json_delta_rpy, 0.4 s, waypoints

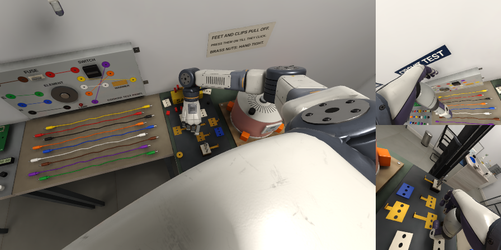R 412 -282 820, -1 1 -100, -86 51 1, 26, tips 16 19 106, 16 75 108, 6 44 74, -10 40 66, -22 40 60. L 624 -35 1321, 0 0 -100, -100 0 0, 96, tips 15 12 123, 21 -106 124, 4 -106 125, -13 -107 122, -28 -104 102. Base. Head -34 60. Camera 105 -37 1521, 41 -28 -87, -56 -83 0

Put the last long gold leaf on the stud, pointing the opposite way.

{"right": {"position": {"x": 15.9, "y": -3.5, "z": -14.6}, "rotation": {"roll": -0.7, "pitch": -0.1, "yaw": 12.0}, "thumb": {"thumb_x": -0.4, "thumb_y": 0.5, "thumb_z": 0.1}, "index": {"index_x": -0.1, "index_y": -0.1, "index_z": 0.0}, "middle": {"middle_x": 0.0, "middle_y": -0.7, "middle_z": 0.5}, "ring": {"ring_x": 0.0, "ring_y": -0.1, "ring_z": 0.0}, "little": {"little_x": 0.3, "little_y": 0.0, "little_z": -0.4}}, "left": {"position": {"x": -0.1, "y": 0.2, "z": 0.2}}, "head": {"pan": -0.1, "tilt": -0.1}}
